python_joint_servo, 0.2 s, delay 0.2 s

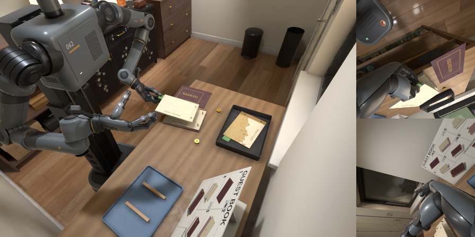R joints -33 22 8 134 -89 33 -127, 430 -171 364, 41 89 21, 87 -31 -38, 96, tips 17 -13 122, 29 106 123, 6 107 125, -18 107 121. L joints 25 68 -110 127 -51 -76 -51, 329 186 89, 100 -1 2, -2 9 100, 0, tips 19 -49 120, 25 -64 124, 6 -65 123, -14 -43 56. Torso joints 743. Camera 716 -585 812, -24 64 -73, 95 30 -5
right.servo_j([-0.574, 0.386, 0.134, 2.339, -1.558, 0.583, -2.223])
right.gripper.move(0.096)
right.move_thumb(0.017, -0.013, 0.122)
right.move_index(0.029, 0.106, 0.123)
right.move_middle(0.006, 0.107, 0.125)
right.move_ring(-0.018, 0.107, 0.121)
left.servo_j([0.438, 1.182, -1.926, 2.208, -0.882, -1.325, -0.897])
left.gripper.move(0.000)
left.move_thumb(0.019, -0.049, 0.120)
left.move_index(0.025, -0.064, 0.124)
left.move_middle(0.006, -0.065, 0.123)
left.move_ring(-0.014, -0.043, 0.056)
torso.move(0.743)

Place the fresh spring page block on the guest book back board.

right.servo_j([-0.575, 0.386, 0.133, 2.341, -1.560, 0.582, -2.222])
left.servo_j([0.436, 1.223, -1.936, 2.205, -0.925, -1.285, -0.847])
left.move_thumb(0.027, -0.079, 0.100)
left.move_index(0.023, -0.044, 0.116)
left.move_middle(0.006, -0.051, 0.117)
left.move_ring(-0.013, -0.043, 0.056)
